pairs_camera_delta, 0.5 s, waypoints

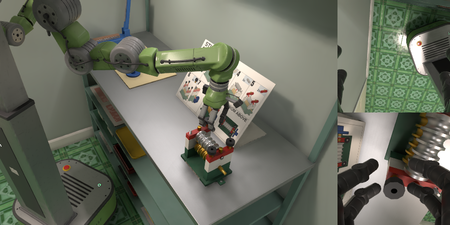R 156 33 988, -2 77 64, -64 48 -60, 37, tips 19 -26 146, 18 26 147, -18 26 146, -18 -26 147. L -595 -401 1496, -2 77 63, 63 50 -60, 126, tips 18 74 147, 18 -74 147, -18 -74 147, -18 74 147. Base. Camera 809, 2 -77 -63

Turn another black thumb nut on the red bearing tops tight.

R: position x=-1 y=+1 z=-2 rotation rx=-0.1 ry=+5.9 rz=+4.4 grip=-15 thumb thumb_x=+0 thumb_y=+7 thumb_z=+0 index index_x=+0 index_y=-7 index_z=+0 middle middle_x=+0 middle_y=-7 middle_z=+0 ring ring_x=+0 ring_y=+8 ring_z=+0 | L: position x=+0 y=+0 z=+0 | base forward=+0 left=+0 turn_left=+0.0
